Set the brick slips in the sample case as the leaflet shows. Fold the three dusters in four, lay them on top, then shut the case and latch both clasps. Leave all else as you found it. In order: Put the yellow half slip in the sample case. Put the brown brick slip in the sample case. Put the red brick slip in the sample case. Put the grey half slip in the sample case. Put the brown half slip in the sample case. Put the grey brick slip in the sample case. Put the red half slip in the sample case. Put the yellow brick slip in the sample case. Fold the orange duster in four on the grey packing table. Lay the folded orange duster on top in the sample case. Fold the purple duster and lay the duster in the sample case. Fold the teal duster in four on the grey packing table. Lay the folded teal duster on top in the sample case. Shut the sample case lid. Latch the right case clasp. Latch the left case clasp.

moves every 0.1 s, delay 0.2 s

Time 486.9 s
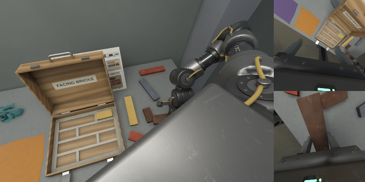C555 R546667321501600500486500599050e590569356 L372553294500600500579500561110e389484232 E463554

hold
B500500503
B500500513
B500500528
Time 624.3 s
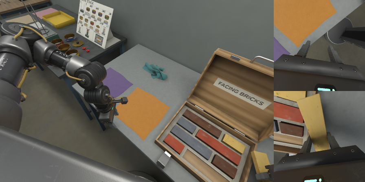C552 R627656259501600500598499479050e658556216 L472650318519598498496499400060e407557341 E517552

R477498504500482500500
R478499505500482500500
R477499506500482500500
R477499507500482500500
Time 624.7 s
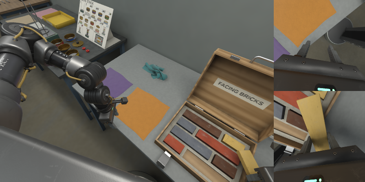C552 R617656261500600500600500505050e657557224 L472650318519598498496499400060e407557342 E517552

R476498507500481500500
R475498507499481500500e492502535
R473499507500482500500e490502537
R472499508500482500500e489503538
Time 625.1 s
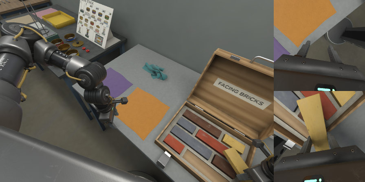C552 R608656263500600500595500531050e655559235 L472650318519598498496499400060e407557342 E517552

R470499507500482500500e484505541
R468500507500482500500e481506544
R465502507500482500500e476509547
R463505507499482501500e471512546
